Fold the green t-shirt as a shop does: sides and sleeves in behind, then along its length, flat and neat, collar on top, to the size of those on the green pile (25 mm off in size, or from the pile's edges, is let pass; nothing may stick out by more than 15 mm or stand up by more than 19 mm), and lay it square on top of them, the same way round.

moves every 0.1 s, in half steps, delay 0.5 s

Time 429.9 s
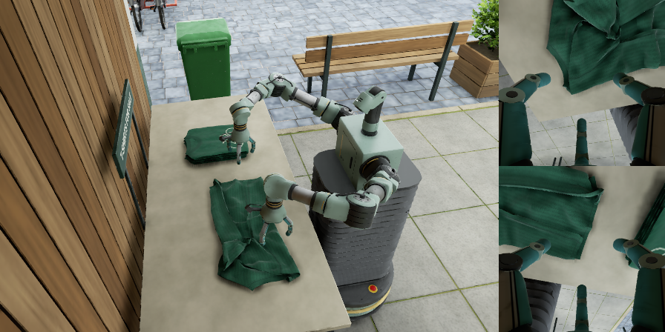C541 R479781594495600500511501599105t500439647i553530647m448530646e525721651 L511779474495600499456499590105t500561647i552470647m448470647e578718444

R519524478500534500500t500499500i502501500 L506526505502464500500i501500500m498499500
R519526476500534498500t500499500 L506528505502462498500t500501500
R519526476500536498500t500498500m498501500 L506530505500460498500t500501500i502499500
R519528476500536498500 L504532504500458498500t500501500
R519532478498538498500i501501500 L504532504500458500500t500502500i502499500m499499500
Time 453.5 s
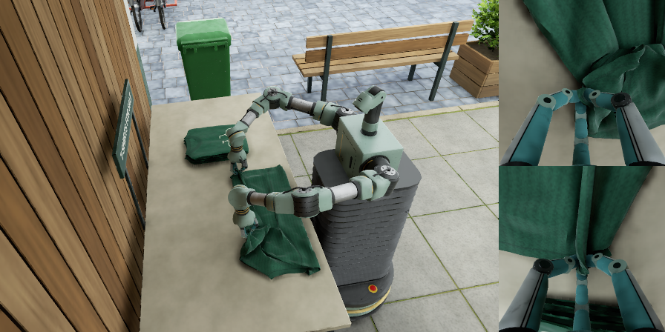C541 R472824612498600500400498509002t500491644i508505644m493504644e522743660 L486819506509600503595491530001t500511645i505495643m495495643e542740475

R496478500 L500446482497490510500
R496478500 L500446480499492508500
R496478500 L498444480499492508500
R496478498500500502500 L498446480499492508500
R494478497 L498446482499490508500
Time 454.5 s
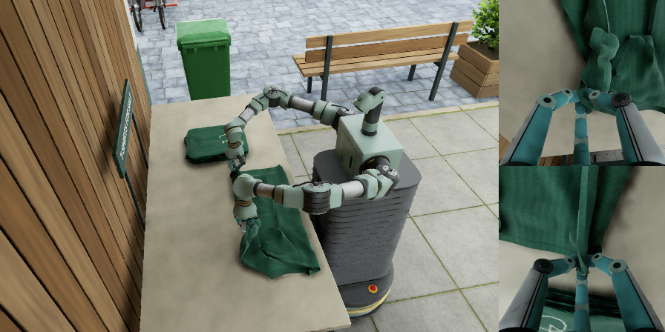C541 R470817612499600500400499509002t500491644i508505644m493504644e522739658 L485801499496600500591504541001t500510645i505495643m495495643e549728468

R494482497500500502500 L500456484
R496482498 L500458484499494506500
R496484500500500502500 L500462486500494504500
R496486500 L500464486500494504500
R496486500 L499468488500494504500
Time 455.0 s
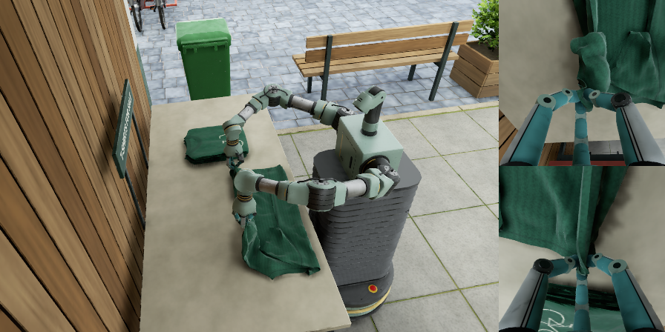C541 R468814612498600500400498509002t500491644i508505644m493504644e522737657 L484791495492600499588508547001t500510645i505495643m495495643e552723466

R496488500500500502500 L499472490500496504500
L501478492500496504500
hold
R502496500
hold
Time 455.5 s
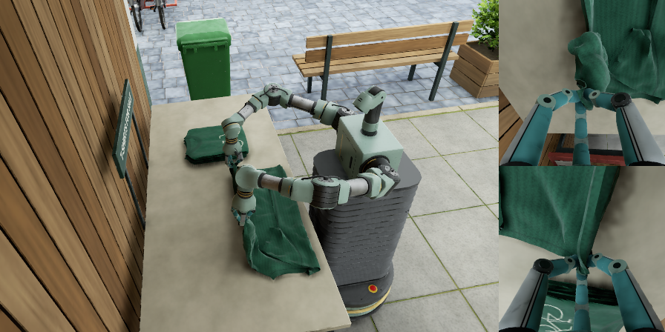C541 R467811611497600500400497509002t500491644i508505644m493504644e522736656 L483783492488599498586511550001t500510645i505495643m495495643e555719465

hold
hold
R496500500 L502498500
R490502497 L502500500
R484504496500500502500
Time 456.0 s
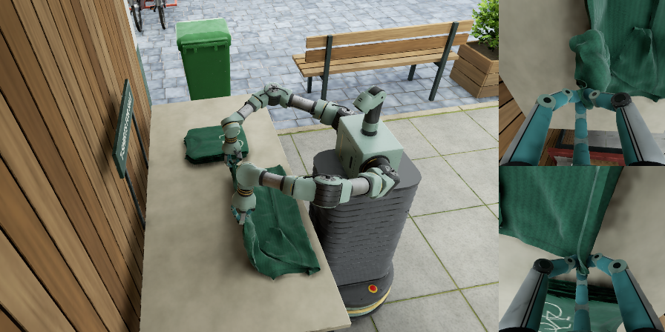C541 R466810611496600500400496509002t500491644i508505644m493504644e522736656 L482780491486599498584513552001t500510644i505495643m495495643e556717465

R480506496 L502502500
R480508496500500504500
R482510496500500504500 L502502500
R486512496500500504500
R490516499500500504500 L500502500
R496520500
R502524500 L500502500
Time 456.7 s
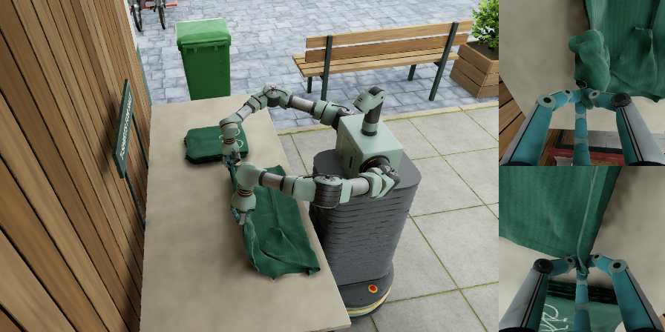C541 R463811611496600500401496509002t500491644i508505644m493504644e521737654 L482780491486599498584513552001t500510644i505495643m495495643e556717465

R508526501500500500500 L500502500
R512528503500500498500
R516526504 L502502500
R518522504500500496500 L502502500
R520518502500500496500 L502502500
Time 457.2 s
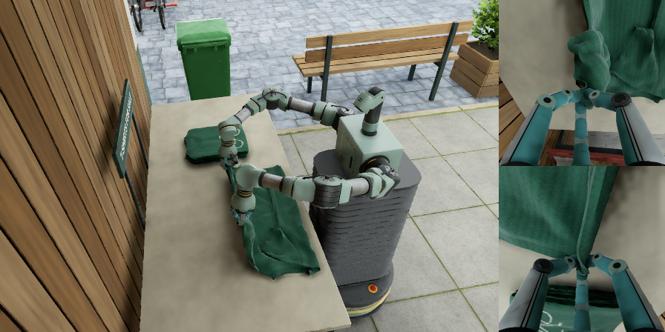C541 R461814610494600499401494509002t500491644i508505644m493504644e520739652 L482781491486599498584513553001t500510644i505495643m495495643e556718465

R524518503500500496500 L500502500
R526516503500500496500 L500502500
R528514505500500496500 L500502500
R528510505500500496500 L502502500
R530508505500500496500 L502502498
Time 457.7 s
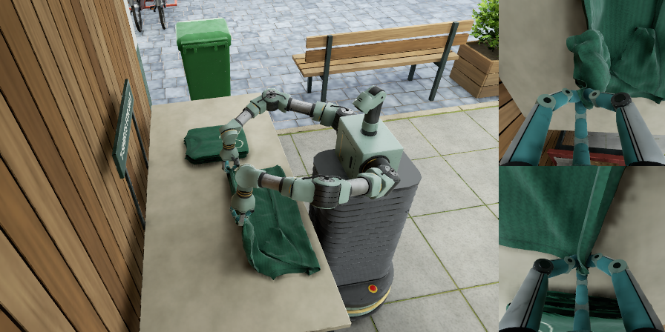C541 R463820611495600500401495509002t500491644i508505644m493504644e519742653 L481782491486599498584513552001t500510644i505495643m495495643e555718465

R528506505 L502502498
R528504505
R526502505500500498500 L502500500
R524502505 L502500500
R518500504500500498500t500516490i479488484m520488485
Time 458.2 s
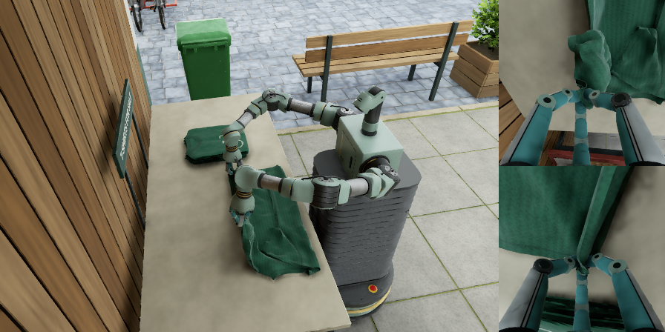C541 R467823611498600500400498509002t500491644i508505644m493504644e520743655 L481783491486599498584513552001t500510644i505495643m495495643e555719465

R512498501t500502498i495497496m504497497
R506496501t500492502i507504502m493504502
R504494498t500491502i508505502m491506503
Rt500491502i509506503m490506503
Rt500494501i507504502m493504502
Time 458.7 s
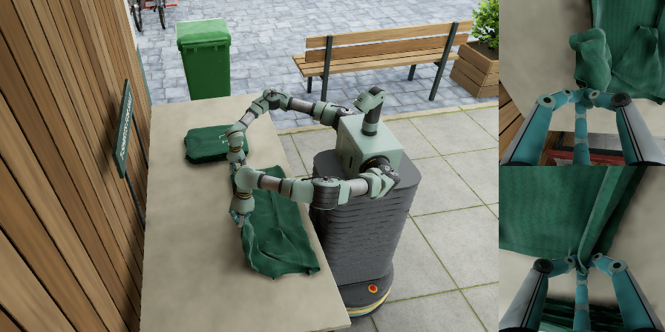C541 R472825612499600500400499509002t500490644i508505644m493504644e521743659 L481783491486599498584513552001t500510644i505495643m495495643e555719465

Rt500495501i505503501m495503501
R502496500t500497500m497502500
hold
Rt500497500i503501500m497502500
Rt500497500i503501500
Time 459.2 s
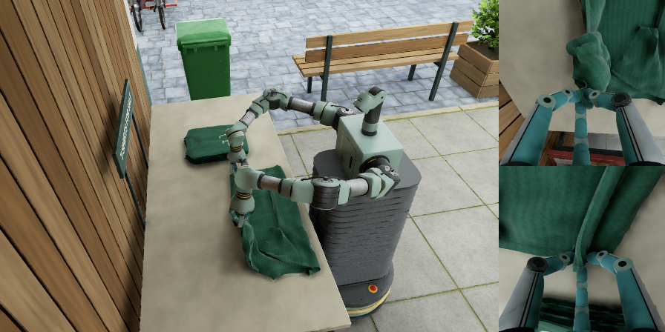C541 R473824612500600500400500509022t500481646i516509646m484509646e522743659 L481784491486599498584513552001t500510644i505495643m495495643e555720465

hold
hold
R502494500t500499500i501501500m499500500
R502488500
R502480500t500499500i501501500m499501500
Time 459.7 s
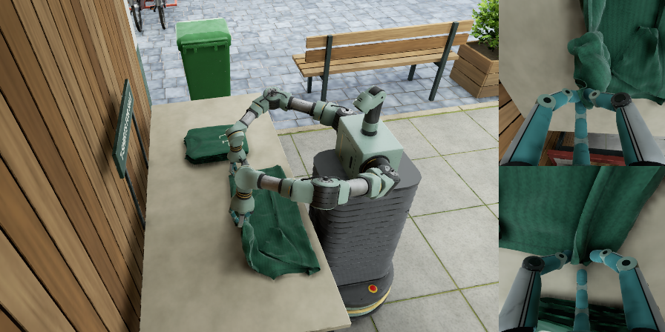C541 R473824612500600500400500509032t500476647i521512647m479512647e522743659 L481784491486599498584513552001t500510644i505495643m495495643e555720465

R502470498
R502464498t500498500i502501500m498501500
R502460498
R500462500t500498500i502501500m498501500
R498462500500502500500
R496464498t500497500i502501500m498501500
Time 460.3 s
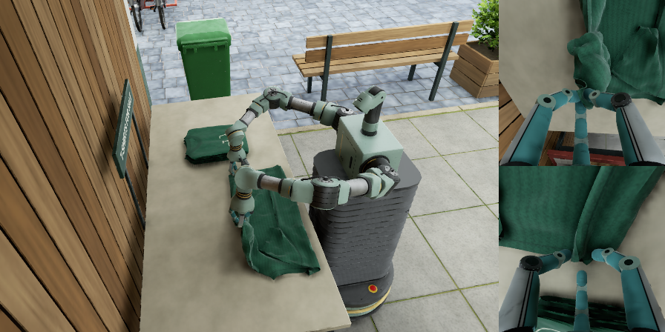C541 R473823612500600500400500509037t500473647i523513647m477513647e522742659 L481784491486599498584513552001t500510644i505495643m495495643e555720465

R491466495500506500500t500498500
R485468490500506500500t500497500i503502500m497502500
R475472487500508500500
R470476484500508500500t500498500
R468480484500508500500
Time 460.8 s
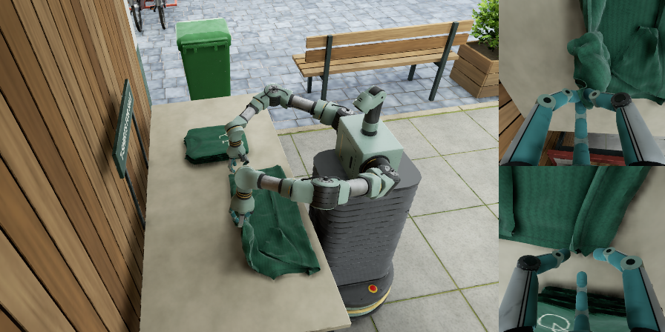C541 R472816612500600500400500510042t500471647i525514647m475514647e522739659 L481784491486599498584513552001t500510644i505495643m495495643e555720465

R468482484t500498500i501501500m498501500
R470486484500506500500
R474488485t500499500
R483492488
hold
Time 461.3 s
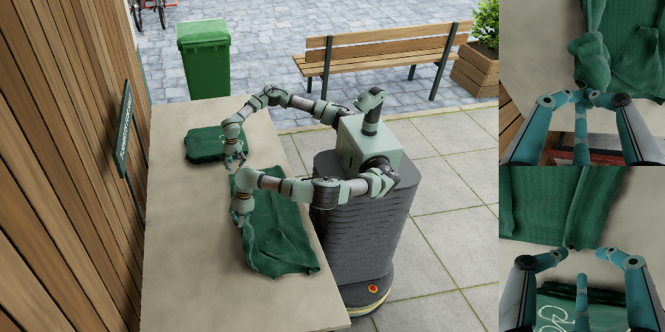C541 R468811610500600500401500514049t500467647i528516647m472516647e521736656 L481784491486599498584513552001t500510644i505495643m495495643e555720465

R498496498
hold
hold
hold
hold
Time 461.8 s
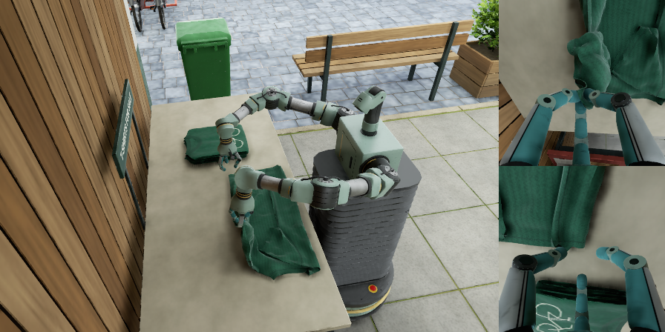C541 R462809607500600500401501517052t500466647i529517647m470517647e519736649 L481784491486599498584513552001t500510644i505495643m495495643e555720465

R510500501t500501500m501499500
R520500504500496502500i498499499m502499499
R527502507500494502500t500505499i493496498m507496498
R533502508500492502500t500503500i498498500m503498500
R537504508500490502500t500505498i494496498m506496498
R539508508500488502500t500502500i500500501m501500500
R539512508502488502500t500504499i495497498m505497498
R539516510502488502500t500501501i500500501m500500501
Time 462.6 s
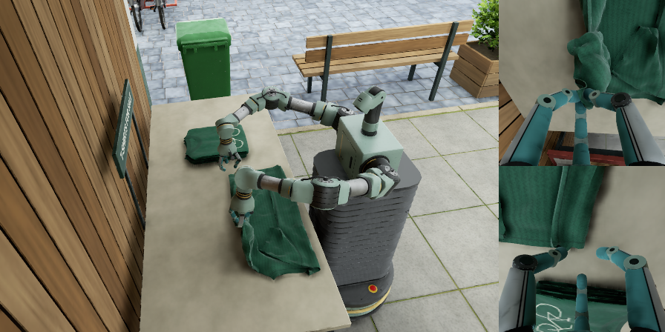C541 R463809607500600500401500517051t500467647i529517647m471517647e519736649 L481784491486599498584513552001t500510644i505495643m495495643e555720465

R537518508500486502500t500502499i495497498m504498499
R533520508500486504500t500509497i488493495m511494496
R530522505500488502500t500501500i498499500m501499500
R526524505500490502500t500506498i493496497m507496497
R522526502t500496502i507504503m494503503
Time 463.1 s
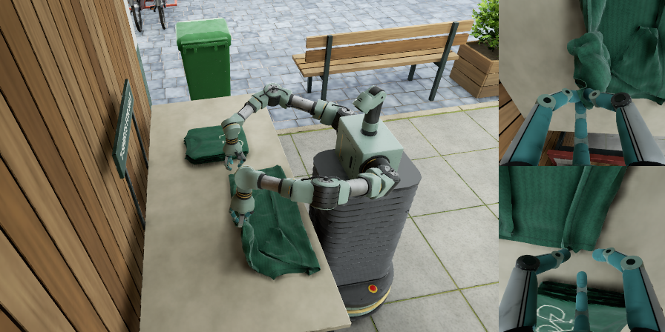C541 R469810609499600500401499510038t500472646i523513646m477513645e521736655 L481784491486599498584513552001t500510644i505495643m495495643e555720465

R518528504t500497502
R516532502i507504503
R514534502i502501501m498501501
R512534501t500501500i501501501m499501501
R510532501t500501500
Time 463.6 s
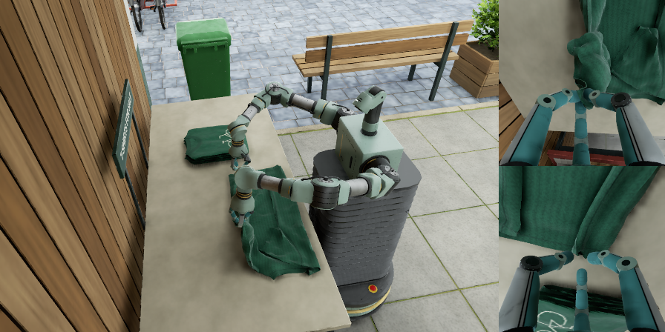C541 R475815610497600500400497502025t500477645i516509644m483510644e523737661 L481783491486599498584513552001t500510644i505495643m495495643e555720465

R506528501
R504524500
R504516500
hold
hold
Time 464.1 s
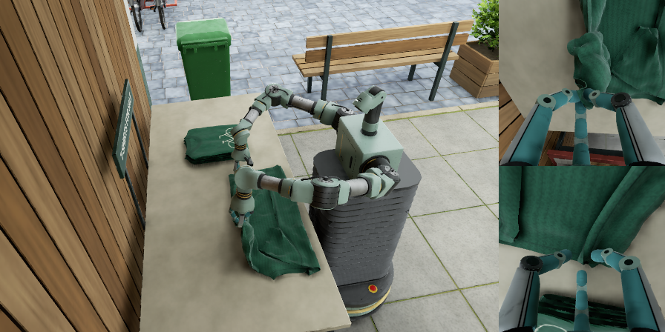C541 R478822611497600500400497500034t500474647i522512646m478512646e523741662 L481784491486599498584513552001t500510644i505495643m495495643e555720465

Rm501499500
R502498500t500504499i494496498m507496498
Rt500502500i498498500m502499500
Rt500505498i493496497m507496497
Rt500500501i501500501m499501501
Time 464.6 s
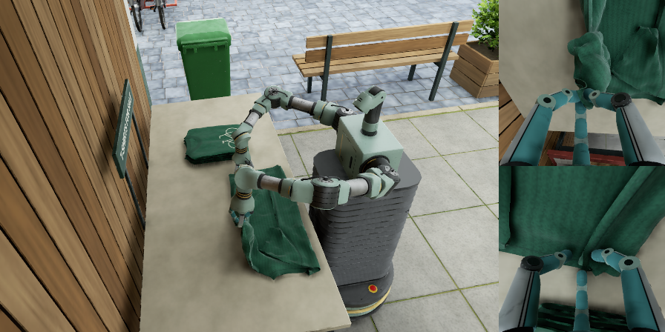C541 R478826611497600500400497500035t500475647i522513647m478513647e523743662 L481784491486599498584513552001t500510644i505495643m495495643e555720465

Rt500501500i499500500m501499500
Rt500505498i493496497m507496497
Rt500502499i498499499m503498499
Rt500506498i492495497m509495496
Rt500497502i503502502m498501502
R500496500t500504499i494497498m506497498
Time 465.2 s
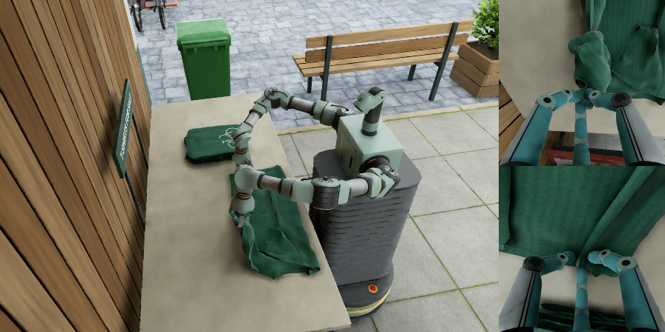C541 R478826611497600500400497500025t500479646i518510646m483510646e523743662 L481784491486599498584513552001t500510644i505495643m495495643e555720465

Rt500498502i503502503m495503503
Rt500503499i496498499m504498499
Rt500498501i504502502m495503502
Rt500501501i501501501m498501501
Rt500501500i499499500m502499500
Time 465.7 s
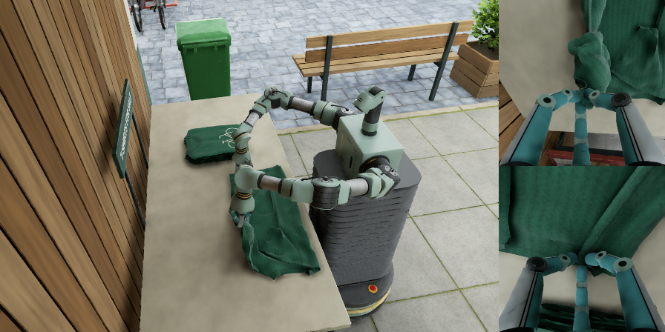C541 R478826611497600500400497500016t500482645i514508644m488507645e523743662 L481784491486599498584513552001t500510644i505495643m495495643e555720465

Rt500501501i501500501m499500501
Rt500504498i496497498m505497498
Rt500502501i500500501m500500501
R502498498t500504498i495497498m506497497
Rt500509496i488493494m513493493
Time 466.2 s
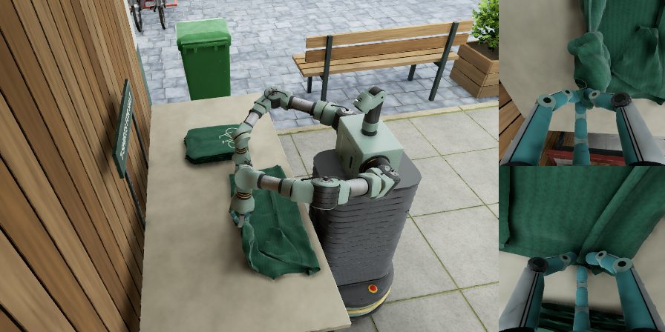C541 R478826611497600500400497500017t500483646i514508646m486508646e523743662 L481784491486599498584513552001t500510644i505495643m495495643e555720465

Rt500514493i482490489m518490489
Rt500513493i484491489m516491489
Rt500514492i481490487m518489487
R500498500t500517490i478488483m521487483
Rt500520487i475486479m524486479
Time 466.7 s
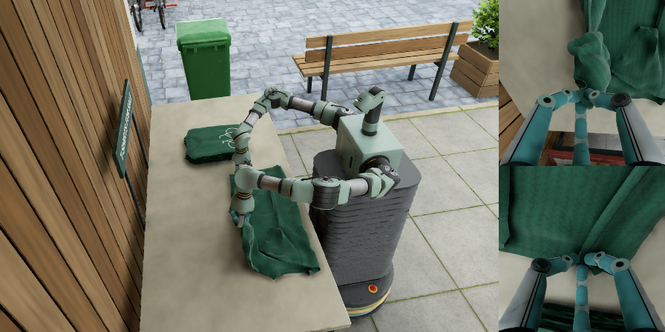C541 R478826611497600500400497500008t500487645i510506645m491506645e523743662 L481784491486599498584513552001t500510644i505495643m495495643e555720465

Ri474486479m525485479
Rt500520487i474486478m525485478
hold
R502498500
hold
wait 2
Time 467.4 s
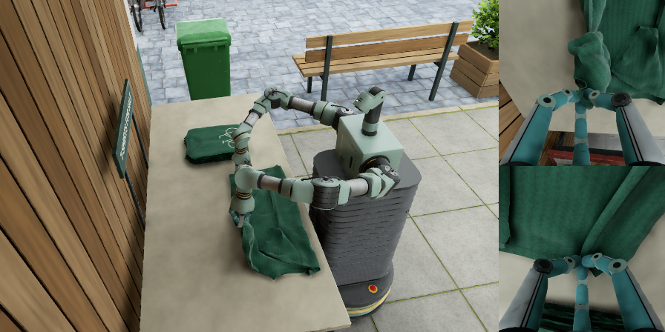C541 R477826611497600500400497500000t500491644i507504643m494504643e523743662 L481784491486599498584513552001t500510644i505495643m495495643e555720465

hold
R500496500 L490502497
R500494500 L478508496500500502500
R498494500 L469512492500500504500
R498494500m524485479 L463514492499498506500
R498492500 L461512490499498508500
L461512490499498508500
R500492500 L463510490499498508500
R500492500 L465512490499498508500
R498492500 L467510492499498508500
R498492500 L469508490499498510500
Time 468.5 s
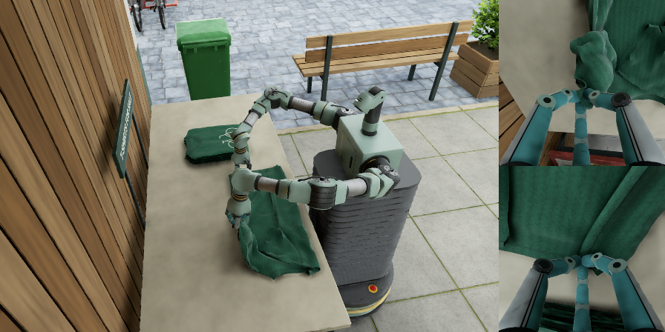C541 R477826611497600500400497500000t500491644i508503643m496504643e523743662 L476785490485599497584514553001t500510644i505495643m495495643e552722467

R498492500 L473508491499498510500
R500492500 L477506491499498510500
R502492500 L485504494499498510500
R502492502 L491500495499498508500
R502492502 L500496496500500504500
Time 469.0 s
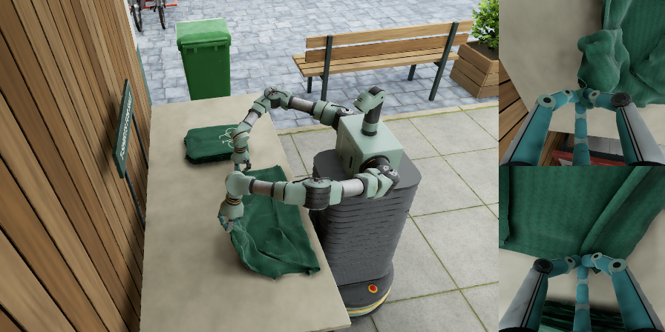C541 R476825611497600500400497500000t500491644i508503643m496504643e523743661 L468788488480598497582518554001t500510644i505495643m495495643e549726471

R502492502 L508490497500502498500
L518482498501504494500
R504494502 L526476499501504492500
R506494503 L536468500501504490500
R506492503 L544462501501504490500
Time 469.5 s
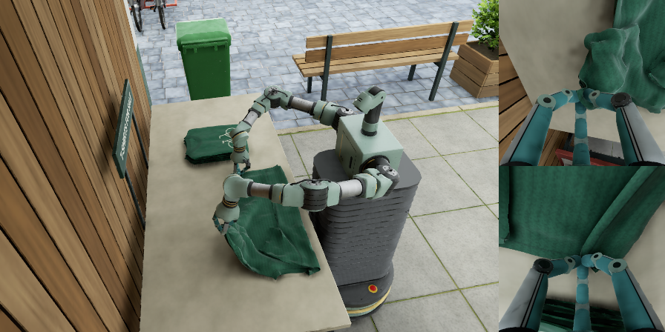C541 R476824611497600500400497500000t500491644i508503643m496504643e523742661 L463790486474597496580524555001t500510644i505495643m495495643e547728471

R506492503 L552456502499504490500
R506494503 L558454505499504490500
R506494503 L560454505501504488500
R506494503 L562458505501504488500
R506496503 L562466505501504488500
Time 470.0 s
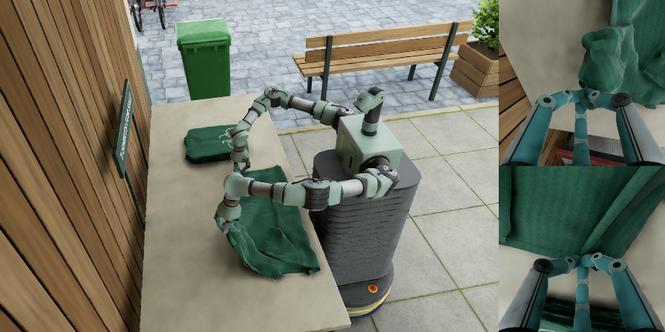C541 R476823611497600500400497500000t500491644i508503643m496504643e523742662 L466787486477597497582521553001t500510644i505495643m495495643e549726470

R506496503 L562474507501504488500
R508496503 L558484507501506490500
R508496503 L554494506501508492500
R508498503 L551506508501510494500e518490484
R508498503 L551516508501510494500e516494484
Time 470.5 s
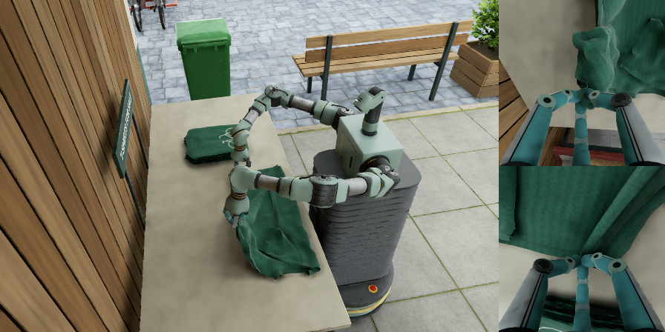C541 R476822612497600500400497500000t500491644i508503643m496504643e523741662 L477779487484599497585515551001t500510644i505495643m495495643e554719467

R508500503 L549524508501510494500e514502481
R509500505 L549530508501510494500
R509500505 L550536506501510494500
R510500503 L550542506501510494500
R510500501 L550544506501512494500
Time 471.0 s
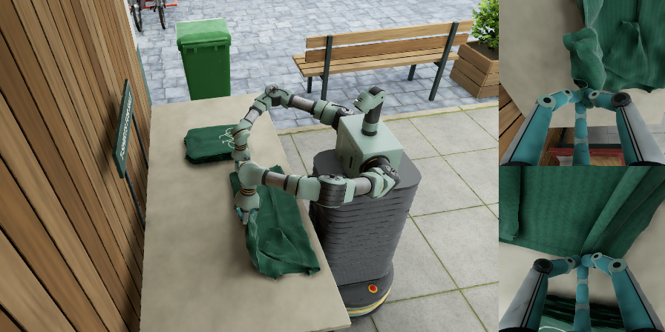C541 R477822612497600500400497500000t500491644i508503643m496504643e524741663 L487776488490599499588509547001t500510644i505495643m495495643e559715463

R510500501 L549546508501512494500
R510500503 L547548507501512494500
R510500503 L547548507501510494500
R508500503 L547546507501510494500
R508500501 L545544507501510494500
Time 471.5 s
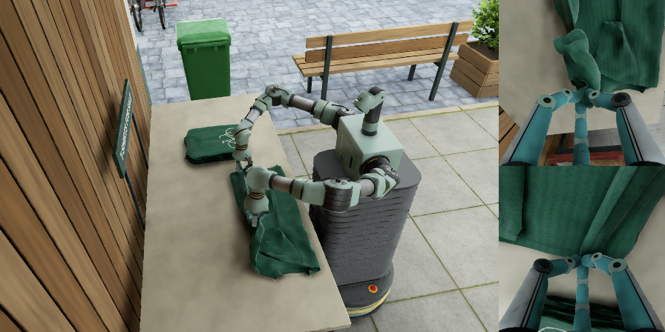C541 R479823613497600500400497500000t500491644i508503643m496504643e524741664 L497783490494600499591506541001t500510644i505495643m495495643e563716458

R508500501 L543540509500510496500
R510500501 L543538507500510496500
R510500503 L543536507500510498500
R508500503 L542534507500512498500
R508500501 L542532507500512500500
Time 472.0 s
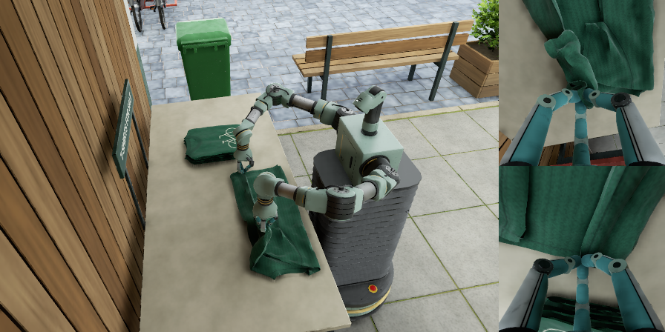C541 R480823614497600500400497500000t500491644i508503643m496504643e525741665 L506792491498600500594502534001t500510644i505495643m495495643e566720453

R506500501 L540532506500512500500
R508500501 L538532506500510500500
R508500501 L538532506500510500500
R508500501 L536532506500510500500
R506500501 L534530506500510500500
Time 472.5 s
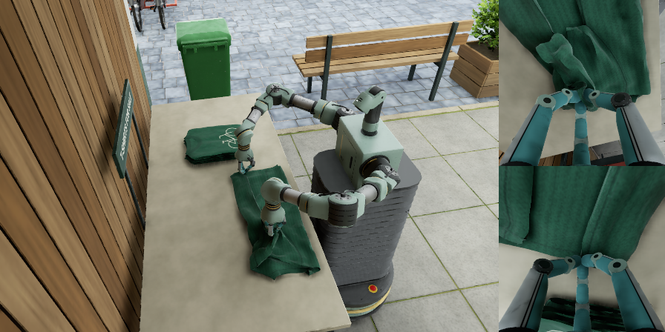C541 R481824614497600500400497500000t500491644i508503643m496504643e525742666 L514801492500600500596500527001t500510644i505495643m495495643e568723449

R506500501 L532528506500508500500
R506500501 L532526506500508500500
R506500501 L532526506500508500500
R506500501 L530526505500508500500
R506500501 L528524505500508500500
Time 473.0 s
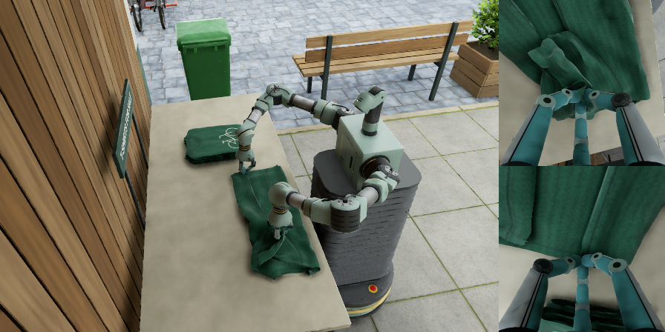C541 R482824614497600500400497500000t500491644i508503643m496504643e526742667 L521807493500600500598500520001t500510644i505495643m495495643e569727447

R506500501 L526522505500508500500
L526520505
R506500501 L524520505500506500500
L522520504500506500500
L520518502500506500500
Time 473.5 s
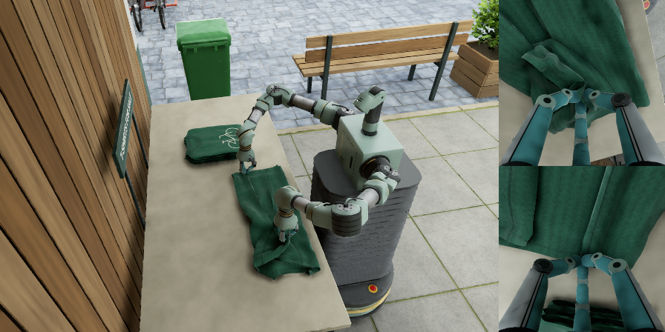C541 R483825614497600500400497500000t500491644i508503643m496504643e526742667 L527813494500600500599500514001t500510644i505495643m495495643e570729445

R504498500 L516512502
hold
hold
hold
hold
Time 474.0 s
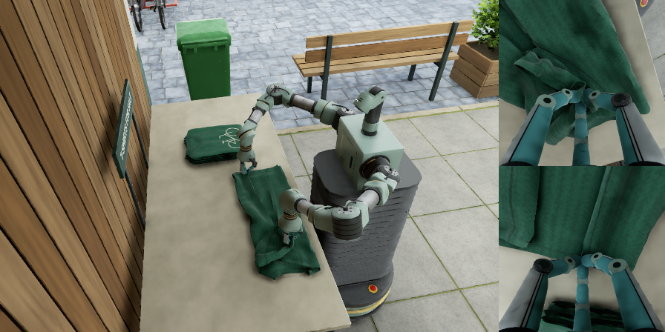C541 R484825614497600500400497500000t500491644i508503643m496504643e526742667 L531818495500600500600500510001t500510644i505495643m495495643e571732444

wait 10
R500496500 L496490500500498500500
R498494500 L490484499500496500500
R496490500 L484478498500494500500
R494490499 L482474498500494500500
R494488499 L480472498500492502500
R492488499 L478470498500492502500
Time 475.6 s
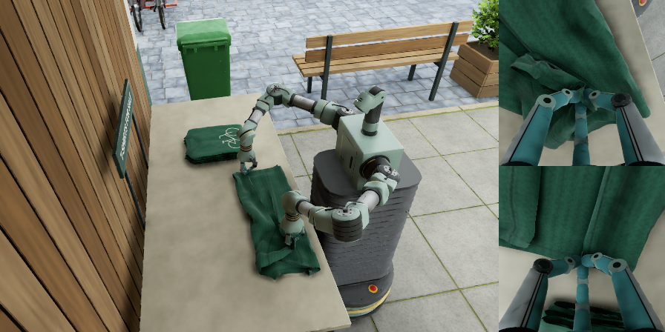C541 R484825614497600500400497500000t500491644i508503643m496504643e526742667 L533820495500600500600500508001t500510644i505495643m495495643e571733443

R492488499 L476470497500492500500
R490488499 L474468497500492500500
R490488497 L474468497500490500500
R490486497 L472466497500490500500
R488486499 L470466497500490500500
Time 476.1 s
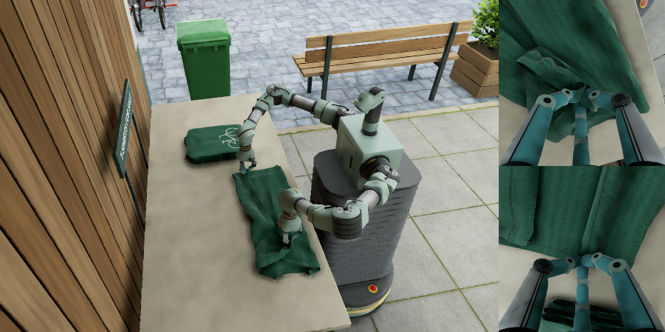C541 R483824614497600500400497500000t500491644i508503643m496504643e526742667 L530816495500600500599500512001t500510644i505495643m495495643e571731444

R488484499 L468464496500490500500
R488486499 L466464496500488500500
R488484497 L466462496500488500500
R486484496 L464462496500488502500
R486484496 L462462496500488502500
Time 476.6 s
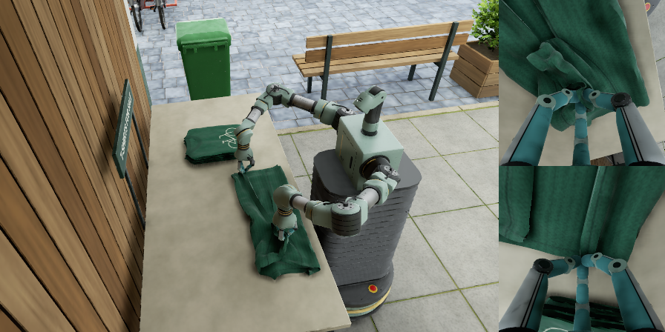C541 R481822614497600500400497500000t500491644i508503643m496504643e525741666 L525810495500600500598500518001t500510644i505495643m495495643e570728445

R484484498 L462462496500488502500
R484484498 L460462496500486502500
R484484498500502502500 L458460495500486504500
R484482496 L456458495500486504500
R482480496 L456454495500488504500
